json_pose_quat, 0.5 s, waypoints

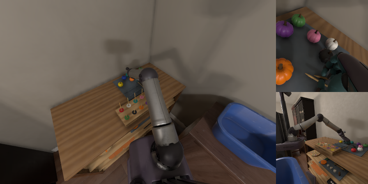R 755 31 40, 9 5 -99, 51 -86 0, 1, tips 18 35 107, 18 59 108, 7 43 74, -10 40 66, -21 39 59. Base. Head -8 50. Camera 19 143 759, 63 -9 -77, -14 -99 0
{"arm": {"position": [0.755, 0.031, 0.040], "rotation": [0.013, -0.963, -0.264, -0.050], "gripper": 0.001, "thumb": [0.018, 0.035, 0.107], "index": [0.018, 0.059, 0.108], "middle": [0.007, 0.043, 0.074], "ring": [-0.010, 0.040, 0.066], "little": [-0.021, 0.039, 0.059]}, "base": [0.000, 0.000, 0.000], "head": [-0.142, 0.876]}

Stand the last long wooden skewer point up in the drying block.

{"arm": {"position": [0.758, 0.031, 0.014], "middle": [0.006, 0.043, 0.074]}}
